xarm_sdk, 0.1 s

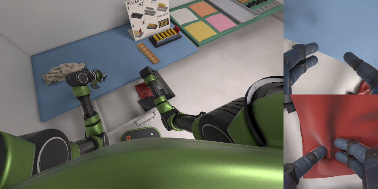R 534 -162 718, -1 4 -100, -34 94 4, 12, tips 0 -15 145, 12 14 147, -12 14 147. L 507 220 902, 24 9 -97, 63 -77 9, 39, tips 0 29 146, 12 -27 147, -12 -27 147. Base. Head -9 66. Camera 92 -8 1544, 40 -6 -91, -15 -99 0
right.set_servo_cartesian([533.6, -162.3, 717.8, 177.6, 0.2, -160.0])
right.set_gripper_position(84)
right.move_thumb(0.0, -15.4, 145.1)
right.move_index(11.5, 14.1, 146.9)
right.move_middle(-11.5, 14.2, 146.9)
left.set_servo_cartesian([506.8, 219.9, 901.8, 174.9, -14.1, 40.5])
left.set_gripper_position(265)
left.move_thumb(0.0, 29.0, 145.8)
left.move_index(11.5, -27.3, 147.1)
left.move_middle(-11.5, -27.5, 147.1)
base.move(0.0, 0.0, 0.0)
head.move(-8.6, 65.8)

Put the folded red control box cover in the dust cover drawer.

right.set_servo_cartesian([533.8, -162.5, 718.4, 177.6, 0.2, -160.0])
right.set_gripper_position(74)
right.move_thumb(0.0, -14.0, 145.6)
right.move_index(11.5, 12.5, 147.0)
right.move_middle(-11.5, 12.6, 146.9)
left.set_servo_cartesian([507.0, 219.8, 901.5, 175.0, -14.1, 40.5])
left.set_gripper_position(268)
left.move_thumb(0.0, 29.3, 145.7)
left.move_index(11.5, -26.8, 147.0)
left.move_middle(-11.5, -27.7, 147.1)
base.move(-0.2, 0.1, 0.0)
